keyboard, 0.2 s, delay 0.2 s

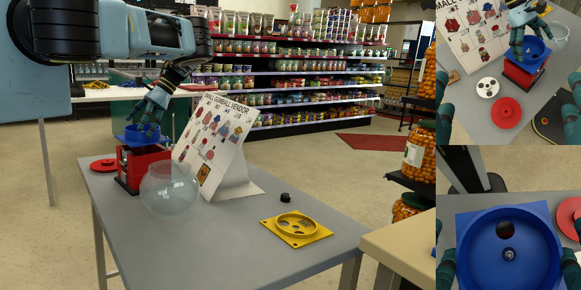R -235 239 948, -54 79 -29, -47 0 88, 112, tips 19 -71 128, 19 71 128, -19 62 132, -19 -61 132. L -442 44 1083, 75 63 -19, -25 0 -97, 112, tips 19 66 131, 19 -66 131, -19 -66 131, -19 66 131. Base. Camera 432, 1 30 96, 100 -3 0

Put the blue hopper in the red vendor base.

R> f5
